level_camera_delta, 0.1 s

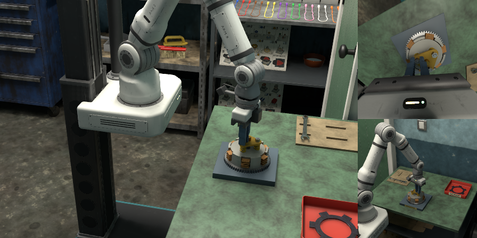R 203 781 1265, 0 100 0, 50 0 86, 12. Base. Camera 890, 0 49 87, 100 -1 0

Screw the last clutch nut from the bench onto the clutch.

R500499500500561500488 B500500500
